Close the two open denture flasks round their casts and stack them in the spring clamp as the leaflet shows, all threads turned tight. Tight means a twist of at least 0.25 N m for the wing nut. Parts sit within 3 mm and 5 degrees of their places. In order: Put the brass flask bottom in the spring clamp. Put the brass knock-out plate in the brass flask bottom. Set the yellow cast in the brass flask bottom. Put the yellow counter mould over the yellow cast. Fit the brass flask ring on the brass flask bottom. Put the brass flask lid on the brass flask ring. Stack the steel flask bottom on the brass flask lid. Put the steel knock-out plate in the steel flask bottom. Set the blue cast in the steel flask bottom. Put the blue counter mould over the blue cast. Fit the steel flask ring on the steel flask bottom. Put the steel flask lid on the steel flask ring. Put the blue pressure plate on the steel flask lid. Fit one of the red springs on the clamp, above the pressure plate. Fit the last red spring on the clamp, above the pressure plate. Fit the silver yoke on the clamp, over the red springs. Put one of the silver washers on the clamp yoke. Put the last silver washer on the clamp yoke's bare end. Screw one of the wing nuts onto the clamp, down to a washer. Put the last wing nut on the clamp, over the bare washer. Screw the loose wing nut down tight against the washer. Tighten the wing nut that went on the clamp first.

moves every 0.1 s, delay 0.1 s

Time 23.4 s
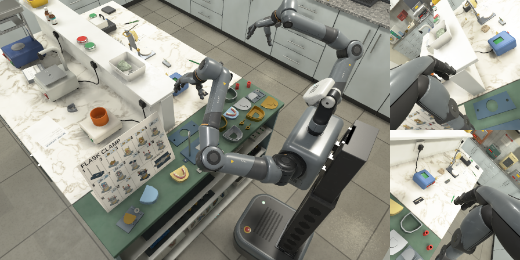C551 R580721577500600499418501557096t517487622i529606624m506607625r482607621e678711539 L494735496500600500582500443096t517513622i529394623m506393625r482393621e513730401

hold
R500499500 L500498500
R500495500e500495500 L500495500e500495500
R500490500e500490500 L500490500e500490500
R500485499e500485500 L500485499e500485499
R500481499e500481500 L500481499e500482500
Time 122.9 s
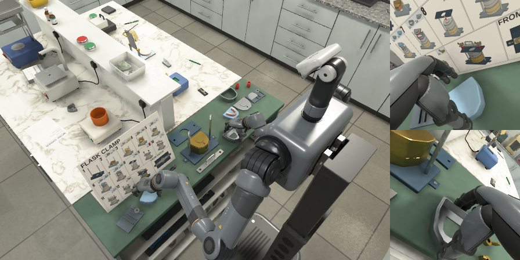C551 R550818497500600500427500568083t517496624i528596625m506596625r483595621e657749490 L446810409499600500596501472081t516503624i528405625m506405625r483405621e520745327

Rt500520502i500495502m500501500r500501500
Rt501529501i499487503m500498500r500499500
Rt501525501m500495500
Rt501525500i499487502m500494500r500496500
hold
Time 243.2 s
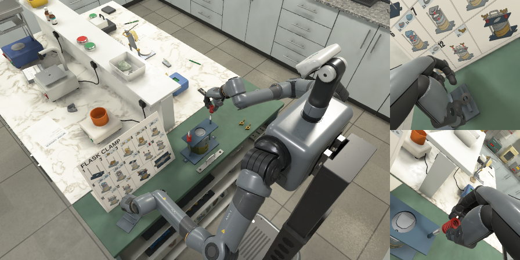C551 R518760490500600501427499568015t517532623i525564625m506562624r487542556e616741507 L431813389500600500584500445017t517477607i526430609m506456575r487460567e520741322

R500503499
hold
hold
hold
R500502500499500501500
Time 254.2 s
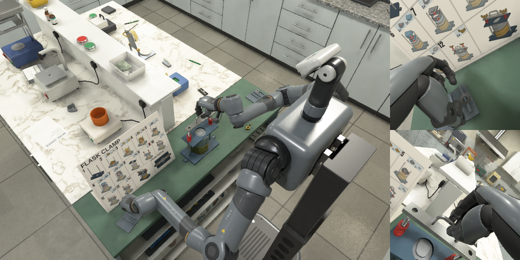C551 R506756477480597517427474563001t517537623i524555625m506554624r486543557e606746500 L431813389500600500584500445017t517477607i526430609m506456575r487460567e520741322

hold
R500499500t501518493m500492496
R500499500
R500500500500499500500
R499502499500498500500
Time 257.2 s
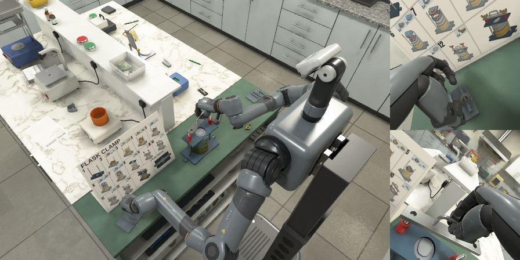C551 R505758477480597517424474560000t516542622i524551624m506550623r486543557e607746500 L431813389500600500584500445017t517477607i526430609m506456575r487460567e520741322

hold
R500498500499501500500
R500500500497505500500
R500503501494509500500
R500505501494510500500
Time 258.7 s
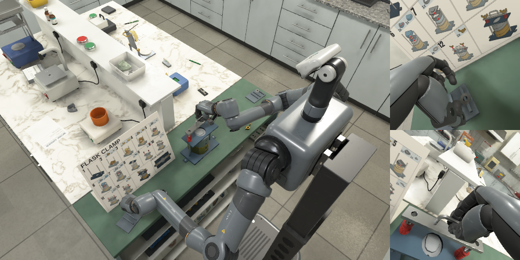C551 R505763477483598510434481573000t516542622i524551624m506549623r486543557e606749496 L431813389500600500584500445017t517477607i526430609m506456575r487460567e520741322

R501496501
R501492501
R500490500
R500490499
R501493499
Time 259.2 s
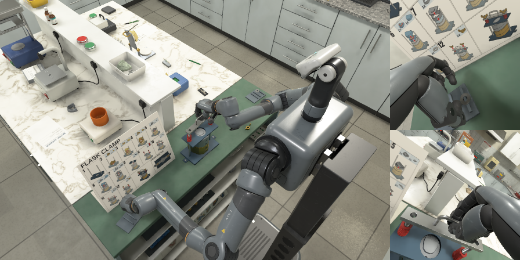C551 R505760477483598510434481573000t517542622i524551624m506549623r486543557e605749496 L431813389500600500584500445017t517477607i526430609m506456575r487460567e520741322

hold
hold
hold
R500500500499501500500
R500502500497502499500
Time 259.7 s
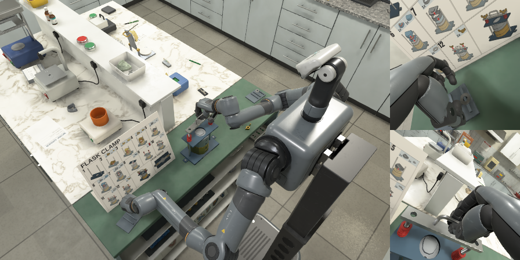C551 R505760477483598510435481573000t517542622i524551624m506549623r486543557e605749496 L431813389500600500584500445017t517477607i526430609m506456575r487460567e520741322

R500504499496503499500
R500504499
R500503500
R501503500
R501503500
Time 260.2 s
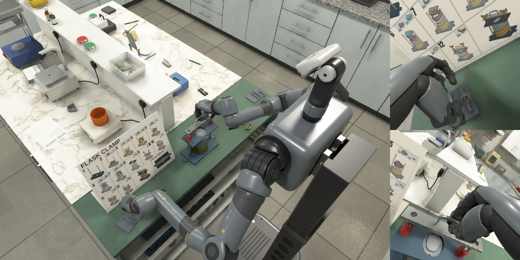C551 R505762477484598507436484576000t517542622i524551624m506549623r486543557e605750495 L431813389500600500584500445017t517477607i526430609m506456575r487460567e520741322

R501503500
R501502500
hold
hold
R500500500
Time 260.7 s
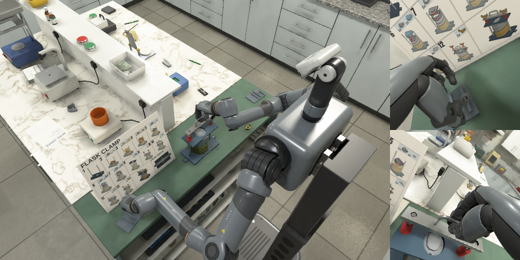C551 R505764477484598507436484576000t517542622i524551624m506549623r486543557e605750494 L431813389500600500584500445017t517477607i526430609m506456575r487460567e520741322

R500507500e501499502
R501514499500500499500e503500501
R501514499
R500509500
R500504500
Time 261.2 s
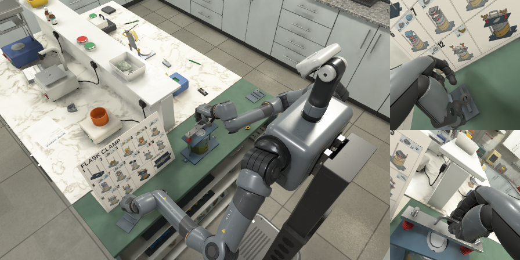C551 R505770477485599507436485576000t517543622i524551624m506549623r486543557e607750494 L431813389500600500584500445017t517477607i526430609m506456575r487460567e520740322

hold
hold
hold
R500501500t501505498i500498499m500501499r500499504
Rt500496501i500502501m500505501r500497506
R501501500t500490501i501508501m500510501r500498508
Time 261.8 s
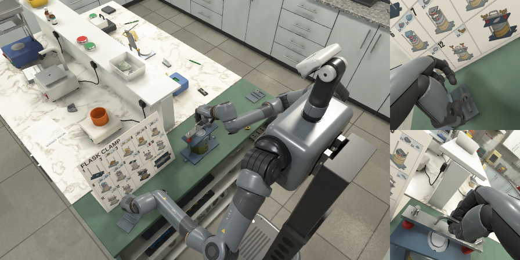C551 R504770477485599507436485576000t516542622i524553624m506551623r487541560e607751494 L431813389500600500584500445017t517477607i526430609m506456575r487460567e520740322

Rt500485502i501513501m500514502
Rt500486501i501514500m500514501r500500504
R500500500
hold
R500498500r500500501
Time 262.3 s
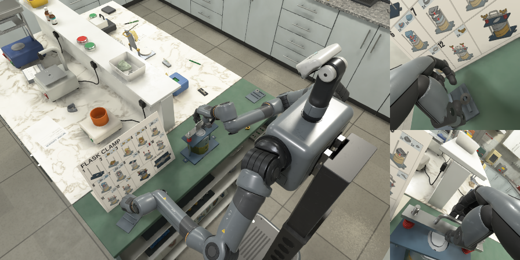C551 R505770477485599507436485576025t516526624i525568624m506567625r487540566e607751494 L431813389500600500584500445017t517477607i526430609m506456575r487460567e520740322

R500491500
R500483499
R500480499
R500482500
R501489500
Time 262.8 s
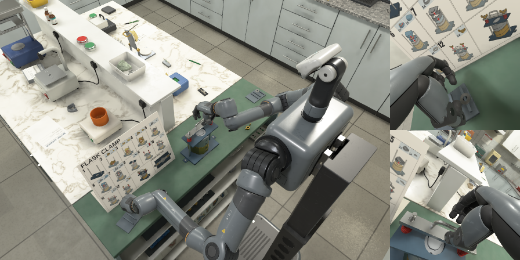C551 R505763476485599507436485576026t516525624i525568624m506568625r487540567e604750494 L431813389500600500584500445017t517477607i526430609m506456575r487460567e520740322

hold
hold
R500500501
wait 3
R500500501
hold
hold
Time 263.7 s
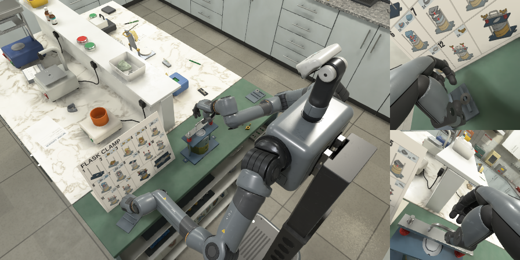C551 R505762477485599507436485576026t516525624i525568624m506568625r487540567e604749495 L431813389500600500584500445017t517477607i526430609m506456575r487460567e520740322

R500500500
hold
Rt500499501i500502501
Rt500491502i501511503m500492494
R500500500t500478501i502524502m500481478
Rt501468499i503529500m500479463
Rt501470497i503526497m500487461
Rm500494473
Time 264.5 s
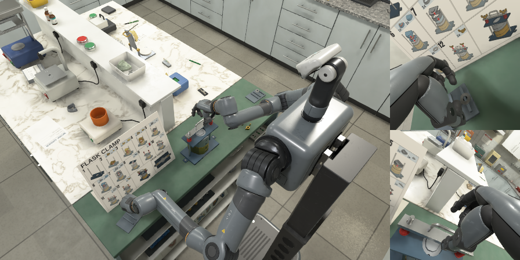C551 R504762477485599507436485576054t517500625i528595627m506547596r487540567e604749495 L431813389500600500584500445017t517477607i526430609m506456575r487460567e520740322

Rm500497489
Rm500499494
Rm500500497
hold
hold
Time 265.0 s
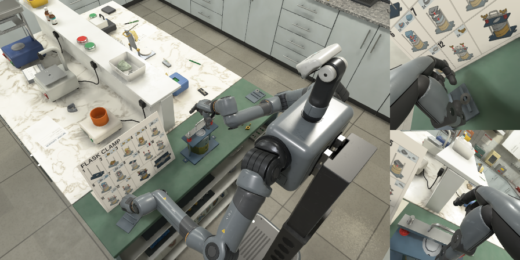C551 R504762477485599507436485576070t517487622i529603624m506544575r487540567e604749495 L431813389500600500584500445017t517477607i526430609m506456575r487460567e520740322

R509505510t500511502i500496501e511499507
R518510521501500498500t500516501i499490501e524499512
R526514531501500497500t500516497i499490500e534499513
R530516537500500497500t500512493i499492499e540497513
R533518539500500497500t500511486i500493494e544495513
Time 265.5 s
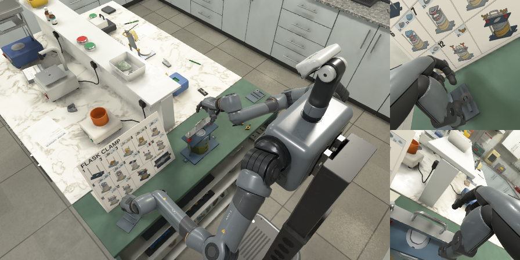C551 R514768489488599508436486575046t517506620i528591625m506544575r487540567e617749500 L431813389500600500584500445017t517477607i526430609m506456575r487460567e520740322

R533518539501500496500t500511487i499489487
R532519539501500496500t500511491i499488485
R532518539501500496500t500510496i500490489
R532518539501500496500t500503499i499490495e539485507
R532518539501500497500t500504500i500497499e537482506
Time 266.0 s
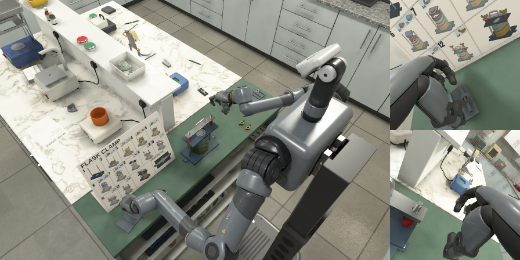C551 R532778510495599509435490575022t517521608i526575609m506544575r487540567e640743504 L431813389500600500584500445017t517477607i526430609m506456575r487460567e520740322

R532518539501499497500t500502500i500496500e535482504
R532518539501499496500t500504499i500496498m500500499r500500499e532483502
R532518539501500496500t500499500i500498500m500499500r500500501e528482502
R532518539501500497500t500500499i500496499m500500499r500500499
R532518539501500497500t500507498i499491497m500500498r500500498
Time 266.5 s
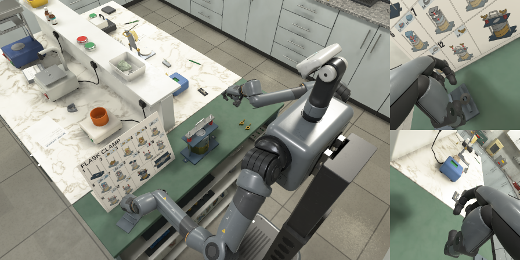C551 R549788531501599510434493574018t517522607i526570609m506543575r487540567e656734506 L431813389500600500584500445017t517477607i526430609m506456575r487460567e520741322

R532518539501500497500t500501500i500501500m500500501r500501500
R532518539501500496500t500499501i500503501m500500501r500500501
R533518539501500496500e512484502
R532518539501500497500i500502501
R532518539501500497500
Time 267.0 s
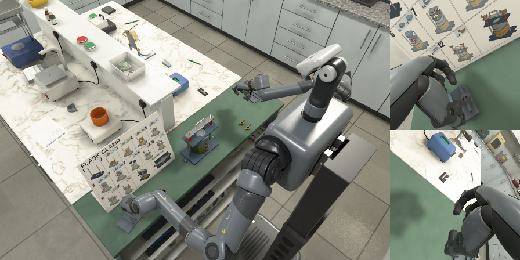C551 R567798552508599512433496574017t517523608i526570609m506544575r487540567e664726506 L431813389500600500584500445017t517477607i526430609m506456575r487460567e520741322

R532518539501500497500
R532518539501500496500
R532518539501500496500
R531518539501500497500
R531518538501500497500
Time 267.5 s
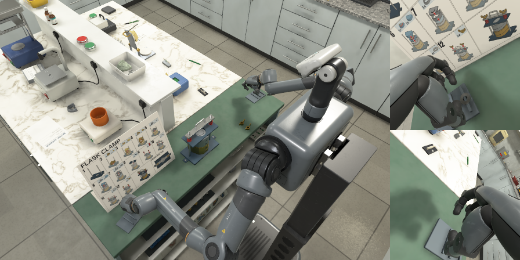C551 R584808574514598513433500574017t517523608i526570609m506544575r487540567e665724507 L431812389500600500584500445017t517477607i526430609m506456575r487460567e520741322

R529516535501500497500e493498505
R524513529501500497500
R518509522
R510505511
R503501503
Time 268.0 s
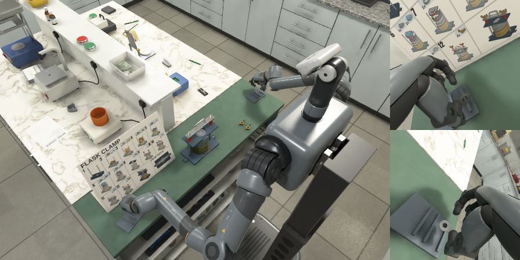C551 R595814587518597514433502574017t517523608i526570609m506544575r487540567e661723509 L431813389500600500584500445017t517477607i526430609m506456575r487460567e520740322

hold
hold
hold
hold
R498508501501500499500
R497516501502499499500
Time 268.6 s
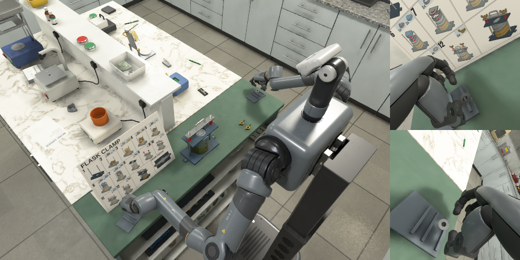C551 R595815587518597514433502574017t517523608i526570609m506544575r487540567e660725509 L431812389500600500584500445017t517477607i526430609m506456575r487460567e520740322

R498516501
R500511501
R501508502
R501508501
hold
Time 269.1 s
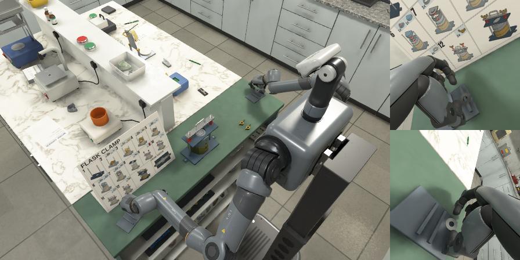C551 R595821588519597516432501573018t517523607i526570609m506544575r487540567e657729508 L431812389500600500584500445017t517477607i526430609m506456575r487460567e520740322

hold
hold
Rt500502501i500497500
R501503500t500508501i499492500
Rt500502500i500499499
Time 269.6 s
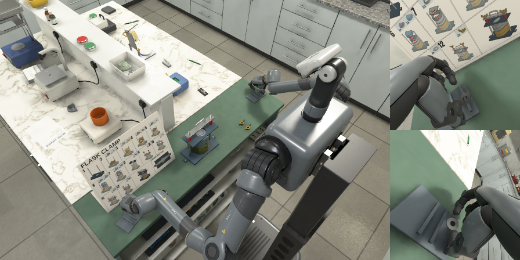C551 R595821588519597516432501573014t517525607i526567609m506544575r487540567e657730508 L431813389500600500584500445017t517477607i526430609m506456575r487460567e520740322

Rt501503500i500498499m500500498r500500498
Rt501502499i500498498m500500497r500500497
Rt501503500i500497499m500500497
Rm500500497r500500497
Ri500498500m500500497r500500497
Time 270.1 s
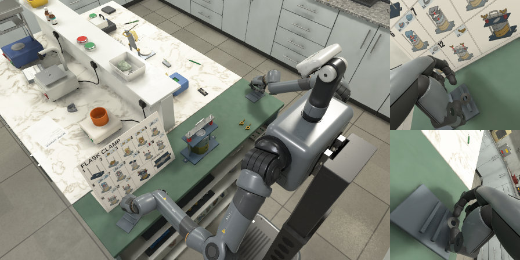C551 R595822588519597516432501573009t517529606i526564607m506544572r487540564e657730508 L431813389500600500584500445017t517477607i526430609m506456575r487460567e520741322

Rt500502500m500500497
Rm500500497r500500497
Ri500497500m500500497
Rt501503500m500500497r500501498
Ri500497499r500501498
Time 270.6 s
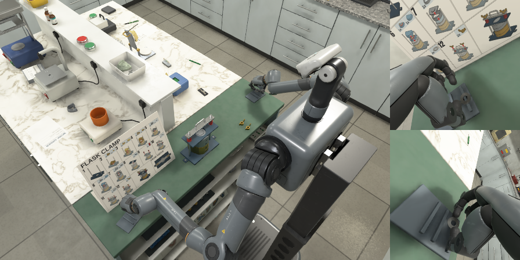C551 R594822588519597516432501573008t517529607i525563609m506544567r487541560e657730508 L431813389500600500584500445017t517477607i526430609m506456575r487460567e520740322

R501501500m500501498
R501496500i500496498r500501499
R500490499
R495479495500500501500t500503499i500497499
R489473486t500502499i500498499m500499501r500500501
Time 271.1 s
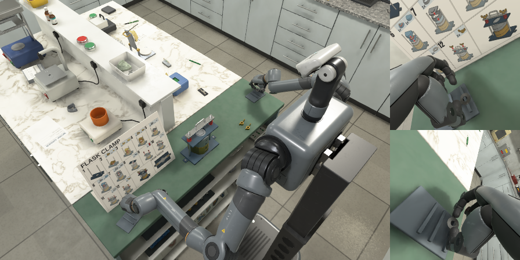C551 R594817587518597516432501573009t517529608i525563608m506545565r487542558e660727508 L431812389500600500584500445017t517477607i526430609m506456575r487460567e520740322

R481473475499500501500m500499502r500500502
R474478466498499502500m500499503r500499502
R470480463498499502500t501503499e506492500
R469480462498499502500
R469480462498499502500i500497499
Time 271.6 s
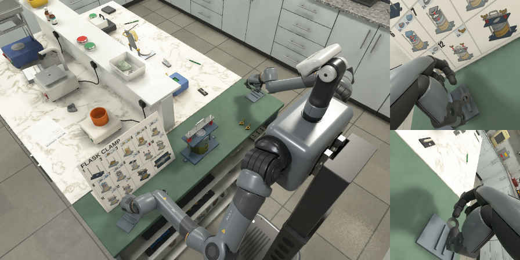C551 R580805570515598514431500572008t517529608i525563608m506544568r487541560e664722507 L431812389500600500584500445017t517477607i526430609m506456575r487460567e520740322

R470481461498499502500t501504499m500500499r500501499
R469481461498499502500m500501498
R469480462497499502500r500501498
R469480462e491504504
R469481462498499501500m500500499e488506504
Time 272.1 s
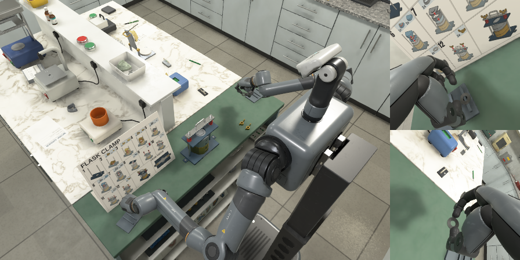C551 R564794549511599511430500571008t517529608i525563609m506545566r487542558e662724508 L431812389500600500584500445017t517477607i526430609m506456575r487460567e520740322

R470481462498499502500e486509503
R470480461498499502500e484511503
R470480461498499502500e481513503
R470480462497499502500e477514503
R469481462497500502500e474514503
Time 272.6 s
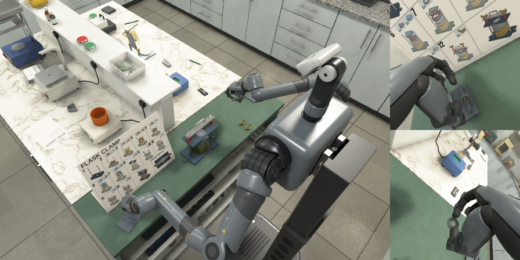C551 R548783528507599507429500570008t517529608i525563609m506545565r487542558e653730509 L432812389500600500584500445017t517477607i526430609m506456575r487460567e520741322

R469480462498500502500
R469480462498499502500
R470480462498499502500
R470480461498499502500
R470480462497499503500
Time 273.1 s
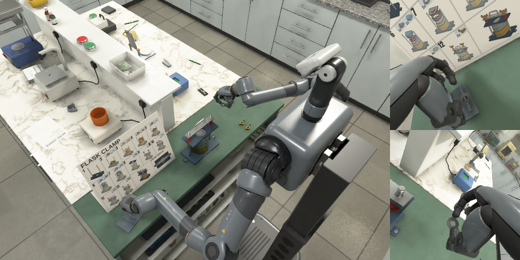C551 R531772508503600504428500570008t517529608i525563609m506545565r487542558e636738510 L431812389500600500584500445017t517477607i526430609m506456575r487460567e520740322

R470483463497499503500e461507498
R472487465498499502500
R480497475
R488507486
R495507494499500501500
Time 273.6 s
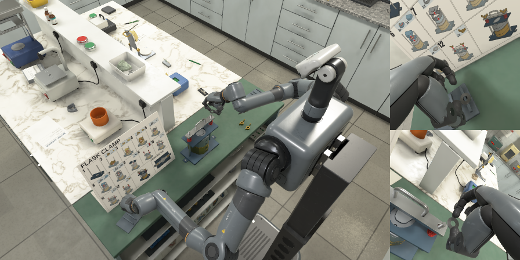C551 R519768492501600501427500569008t517529608i525563609m506545565r487542558e620741507 L431813389500600500584500445017t517477607i526430609m506456575r487460567e520741322

Rt500502499i500498499m500500501r500500501
Rm500500502r500499502
hold
R500501500m500500502r500499502
R501503500496499503500
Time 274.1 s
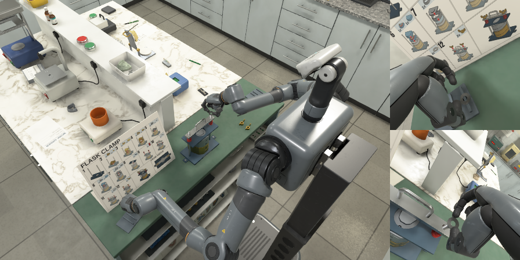C551 R518769492500600500427499569008t517529608i525563609m506544567r487541560e620742507 L431813389500600500584500445017t517477607i526430609m506456575r487460567e520741322

R502504500492499506500
R502504500493500506500
R501503501497500503500
R500504500
R499504500
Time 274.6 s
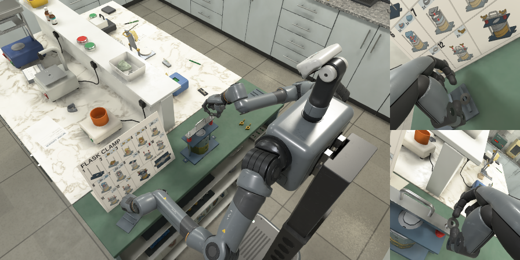C551 R519771491493599492427501568008t517529608i525563609m506544568r487541561e625744506 L432812389500600500584500445017t517477607i526430609m506456575r487460567e520741322

R499504500
R500504500
R501503500
hold
hold
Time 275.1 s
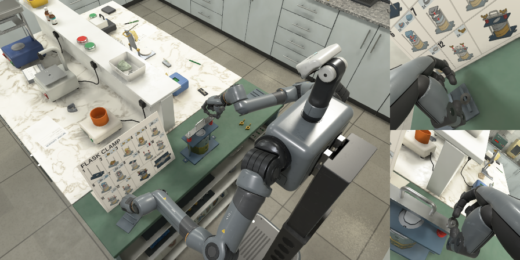C551 R518773491493599492427500568008t517530607i525563609m506544568r487541561e626744506 L431812389500600500584500445017t517477607i526430609m506456575r487460567e520741322

hold
R500505500499500500500
R500508499
R501508499
R500506500
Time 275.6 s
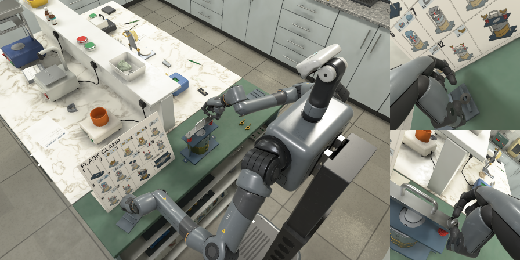C551 R518775491493599491427501568008t517530607i525563609m506544568r487541561e626745505 L431813389500600500584500445017t517477607i526430609m506456575r487460567e520741322

hold
Rt501502499
hold
hold
Rt501501500i500499500 L501508500
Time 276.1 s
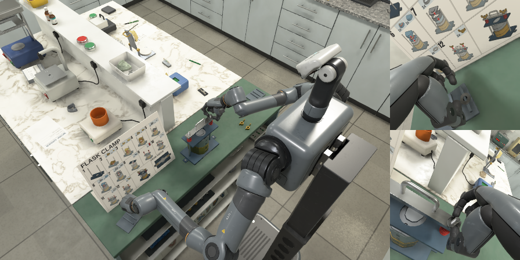C551 R518776491493599491427501568008t517530607i525563609m506544568r487541561e626745505 L431813389500600500584500445017t517477607i526430609m506456575r487460567e520741322

R501499500t499500500i500499500 L502516499500499500500
Rt500499500i500501500 L502516499
R500499500t499498500i500502500 L501511499
Rt500497500i500503500 L500509499
R500498500t500493501i501506500m500500502r500500502 L501508500t500498500i500502500
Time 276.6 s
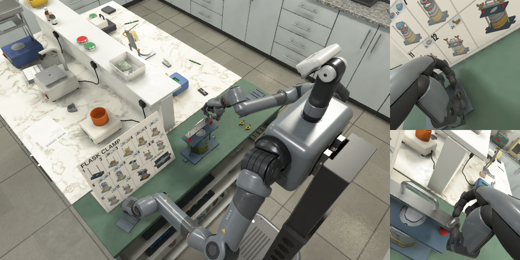C551 R518776491493599491427501568010t517528607i526565609m506544568r487541561e626745505 L432819388501600500584500446017t517477607i526430609m506456575r487460567e521744324

R500489500i500506500m500499504r500499504 Lt500492500i499508500
R500479500t500495500m500499505r500499504 L500502500t500496500i500502500
R500470499m500500504r500500503e492491507 Li500502499m500500498r500500498
R500467500m500500503r500500502e490490508 Lt500498499i500501499m500500497r500500497
R499470500t501500500e491491507
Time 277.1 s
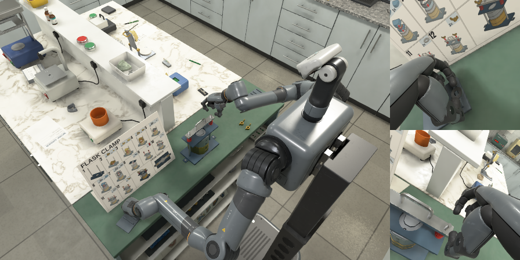C551 R519764491493599491427501568019t517522608i526571609m506544574r487540565e624742507 L432820389500600500584500446010t517472607i526434608m506456573r487460565e521744325

R500478500r500500501 Lm500500497r500500497
R500488500 Lt500498500i500502500m500500497r500500497
Li500502500m500500497
Lm500500497r500500497
Lt500498500i500503500m500500497
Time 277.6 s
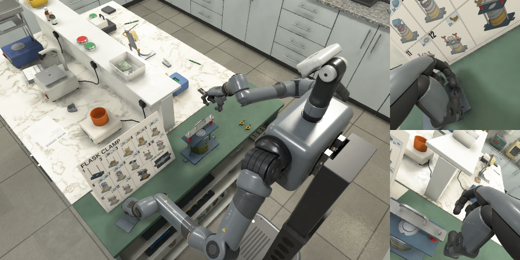C551 R519758491493599491427501568019t517522608i526571609m506544575r487540566e622740508 L432820389500600500584500446008t517470607i526436608m506456569r487460561e521744325

Lm500500497r500499498
Lr500499498
Lt501497499i500503499m500499498
Rt500498503i500504505m500500504
Rt499489512i501515514m500505523
Rt499476515i502527515m500529543
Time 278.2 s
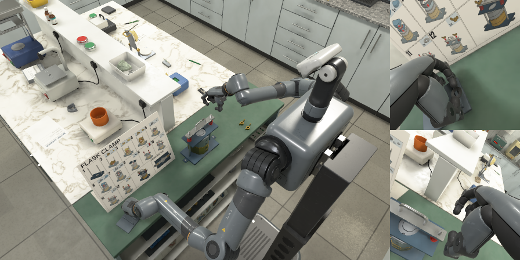C551 R519758491493599491427501568021t517521609i526574612m506543577r487540566e622740508 L432820389500600501584500446008t518470607i525436608m506455565r487459558e521744325

Rt500471511i503529508m500553544
Rt500476503m500553527
Rm500539508
Rm500519500
Ri500501500
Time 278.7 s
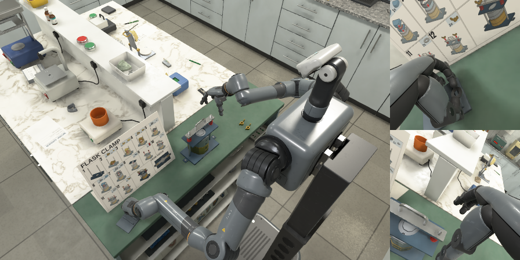C551 R519758491493599491427501568096t516489622i529606624m506602625r487540566e622740508 L432820389500600501584500446008t518470607i525436608m506455565r487459558e521744325

hold
hold
hold
R507508504500501499500t500507502i500498501m500498500 L500496499
R515518510501501499500t500513502i499493501m500493500 L501489500
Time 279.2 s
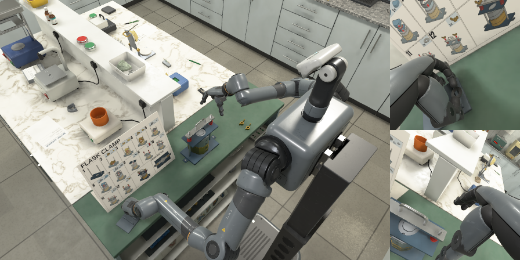C551 R520759492494599491427501568096t516489622i529605624m506607625r487540566e623740508 L432820389501600500584500446008t518470607i525436608m506455565r487459558e521744324

R524527515501501499500t500517502i499488501m500488500 L504478505
R529531518502501499500t500513500i499488500m500488500 L510471512500501500500
R532534519502501499500t500510500i499489500m500488500 L518471522500502500500
R531535519t500510500i499489500m500488500 L525474532500503500500
R530535519501501499500t500513500i499488500m500488500e538493495 L528476536500503499500
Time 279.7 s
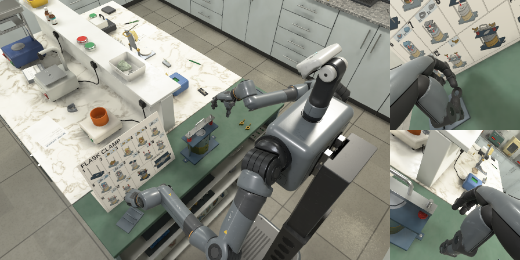C551 R534776501495600494428501570063t517509624i527587625m506589625r487540566e643741506 L439807397500600500583500444008t518470607i525436608m506455565r487459558e523742322

R530535519502501498500t500514500i499489500m500488500e534491495 L528476537500503499500
R531535519502501498500i499489500m500488500e532491493 L528476538500503500500
R531535519502501499500t500508500i499489500m500488500e529492491 L528476538500503500500
R531535519502501499500t500502500i499494500m500495500e526492491 L529476537
R530534519502501499500t500503500i500495500m500495500 L529476537500503500500
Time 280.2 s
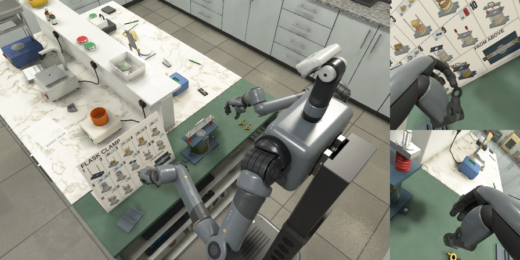C551 R551795511498600497429501571032t517523624i526571625m506572625r487540566e660736502 L454794417500600500580500440008t518470607i525436608m506455565r487459558e522746326

R529533519502501499500t500502499m500498499 L528476537500503500500
R527531517501501499500t501506498i500496499m500496499r500500497 L528476537500503499500
R522525513501501499500t500501500i500499500m500499500r500500501 L528476537501503499500
R516518510501501499500m500499501r500500501 L528476537500503500500
R509510506 L528476536500503500500
